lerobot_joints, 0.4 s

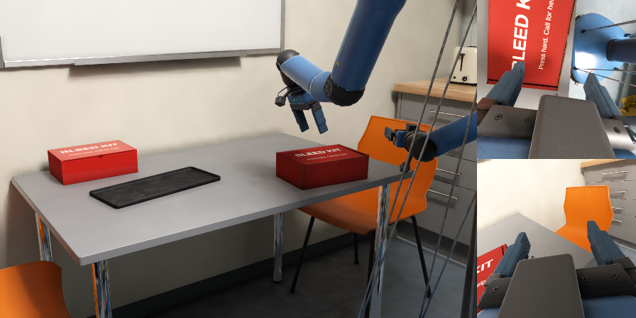R joints -38 -29 91 -93 -82 122, 335 -297 888, 72 -69 -2, -69 -72 -7, 90. L joints -21 23 80 22 -108 -77, 490 -29 920, -22 -30 -93, -95 26 14, 93. Torso joints 746. Base. Camera -536 1207 1265, 72 -64 -27, -67 -74 0
{"right_j1.pos": -37.7, "right_j2.pos": -29.1, "right_j3.pos": 90.8, "right_j4.pos": -93.2, "right_j5.pos": -82.1, "right_j6.pos": 122.4, "right_grip.pos": 96, "left_j1.pos": -21.2, "left_j2.pos": 22.8, "left_j3.pos": 80.4, "left_j4.pos": 22.1, "left_j5.pos": -107.8, "left_j6.pos": -76.8, "left_grip.pos": 99, "t1.pos": 746.4, "forward.pos": 0.0, "left.pos": 0.0, "turn_left.pos": 0.0}

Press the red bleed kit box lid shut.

{"right_j1.pos": -38.5, "right_j2.pos": -29.1, "right_j3.pos": 91.1, "right_j4.pos": -92.8, "right_j5.pos": -82.8, "right_j6.pos": 122.0, "right_grip.pos": 96, "left_j1.pos": -21.3, "left_j2.pos": 22.8, "left_j3.pos": 80.6, "left_j4.pos": 22.1, "left_j5.pos": -107.9, "left_j6.pos": -76.7, "left_grip.pos": 99, "t1.pos": 746.4, "forward.pos": 0.0, "left.pos": 0.0, "turn_left.pos": 0.0}
